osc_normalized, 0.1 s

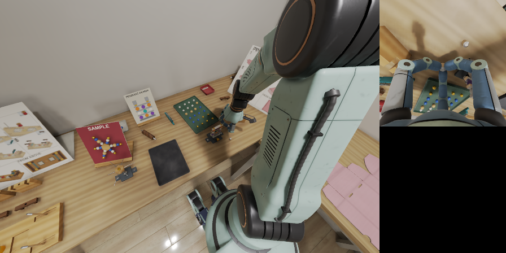R 294 -196 33, -1 0 -100, -1 100 0, 7, tips 0 -12 132, 11 6 132, -9 6 132. Base. Head -28 55. Camera 44 176 605, 51 -27 -82, -47 -88 0

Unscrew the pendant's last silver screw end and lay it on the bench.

[-0.002, 0.002, -0.043, 0.000, 0.000, 0.000, 1.00, 0.000, 0.000, 0.000, 0.000, 0.000, 0.000, 0.000, 0.000, 0.000, 0.000, 0.000, 0.000, 0.000, 0.000]
